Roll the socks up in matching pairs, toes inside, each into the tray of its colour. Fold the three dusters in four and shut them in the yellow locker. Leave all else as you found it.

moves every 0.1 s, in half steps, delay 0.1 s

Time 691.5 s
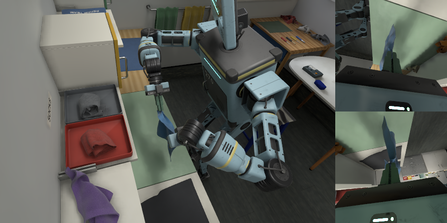C549 R511686411523574437593501536003e489653523 L527687366486592536407500464002e605655320

hold
L500500500500500500500
hold
hold
hold
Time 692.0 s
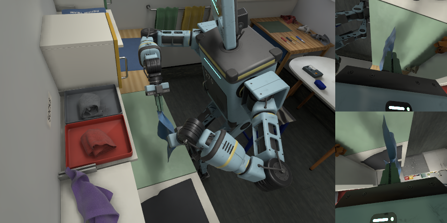C549 R511686410523574437594500535003e489653522 L527687366486593535407500464002e604655320

R498502501 L498500501
R490516501 L491502497
R482532501502500499500 L485506492
R480538502 L485510490
R484538503 L487512491
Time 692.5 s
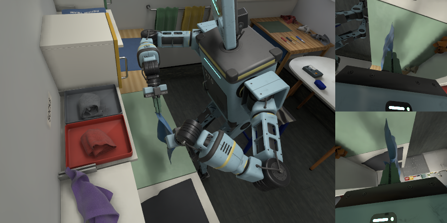C549 R508690411524575438594500535003e489655522 L525688365486593535407500465002e603656321

R488538503e501512504 L492512494
R493536504 L497514497
R495534504502500501500 L499518496
R497536505 L499520498499500498500
R504536505 L506522498e504496499
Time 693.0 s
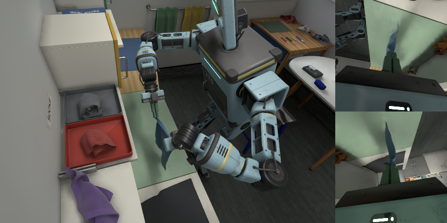C549 R506700411524575438593500536003e489659523 L524692364487593535406500465002e602657321

R509536508503502497500 L513526500501500498500e512500499
R515536510 L520530503503500497500e515506500
R520534511 L523532506503500495500
R522534512503500497500 L525530505503500495500
R523530514 L525526505502500493500
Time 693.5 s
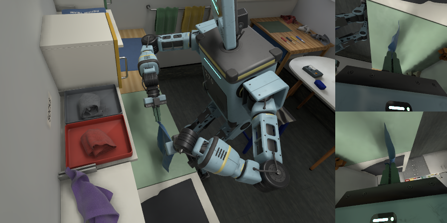C549 R510709412525575439594498535003e490664524 L528700365490593536406504465002e604659321

R523526514503500497500 L525524507502500493500
R525526513 L527524507502498493500
R527526513503500497500 L529522506502498493500
R527526515 L531522507502500493500
R527526515503500497500 L529522508503500495500
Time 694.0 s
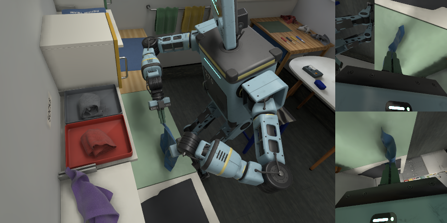C549 R517716415527575439593495536003e491668526 L535707368496592538407510465002e608660321

R527528515503502495500 L529522508503500495500
R529528514505502494500 L529524508502500493500
R529528514505500496500 L529526508503500491500
R527530513503500497500e502510501 L529526508503500491500
R527530513503500495500 L529526508504498493500
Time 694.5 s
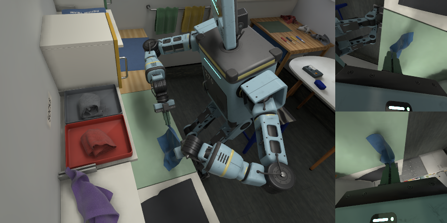C549 R524722418529575440593492535003e493673527 L541714371501592540408516466002e612662321

R527530515503500495500 L531526507502498493500
R529530514505500494500 L531526507502500493500
R529530514 L529528508503500491500
R525528513503500497500 L527526507504500493500
R515520510 L518516503
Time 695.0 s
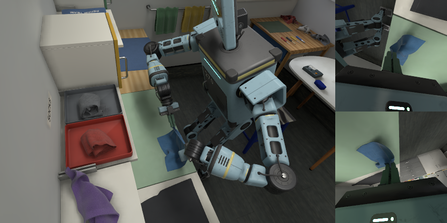C549 R533731421533574441593487535003e495678528 L550722374508590543409525466002e615663321

hold
L503498497499500498500
L501498498
hold
R499504502 L499500496
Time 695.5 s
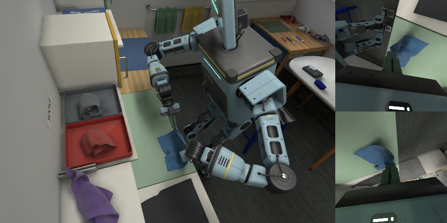C549 R534732422533574442593486535003e495679528 L552724374510590543409526466002e616664321

R497512503504500499500 L492512494504500493500
R497524503505500496500 L485524492506500486500e466516506
R494528502505500494500 L478528490507498481500e456518507
R492526502505500494500 L476528488507498481500
R494524502 L478530490507500481500
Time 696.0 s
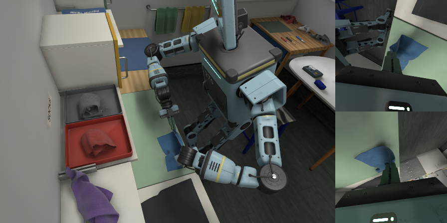C549 R533737421535574443592483535003e496681528 L548729373519586547413537467002e610667322

R492522500503502497500 L480528489507500481500
R490522501 L478528490508500483500
R490522501504500499500 L476528490506500484500
R489520499 L476528488504500486500
R487518498503500497500 L476528488504498486500
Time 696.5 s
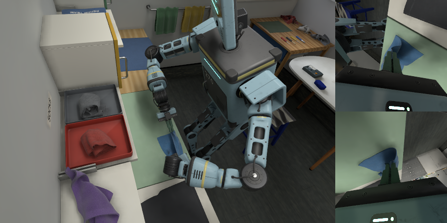C549 R531743421537574444592480534003e497683527 L542737371533579552420553470002e598674326

R485518498 L476528488504498486500
R485516498 L476526488504500486500
R487514498 L476524488504500486500
R485514498 L476524488503500489500
R484512496 L478522488503500491500
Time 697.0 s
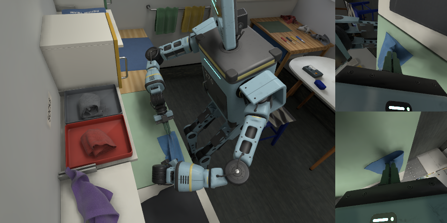C549 R527747419538574444592479534003e498685525 L535745368542572556428563473002e586680332

R484510496e500496492 L478520490502500493500
R489506499 L486512494501500496500
hold
hold
hold
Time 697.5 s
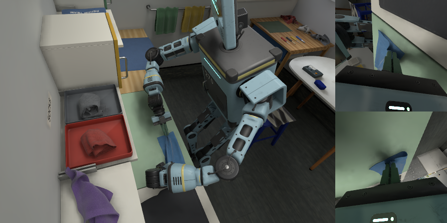C549 R525749418537574444592479534003e498685524 L532748367545569557430567474002e578683338

hold
R496500501501498502510 L496498495500500500510
R494502500499498504514 L494496495500498500513
R491500497499500504500 L493494496
R491500497499500504509 L493494496502500499507
R490498495497500505500 L491492497
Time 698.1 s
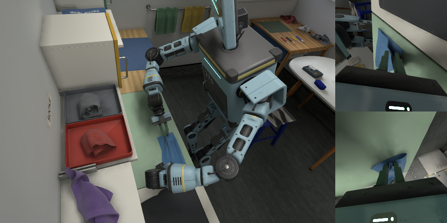C549 R523749418536575444592482535017e498685523 L531748366545569557431567473015e578682338

R490500495497500505510 L488492495500500500503
R488500495497500505500 L485490492499500502500
R489500497497500505510 L482490489
R488498495499500504500 L477488486499500502500
R488498495499500504510 L477486486499500502505
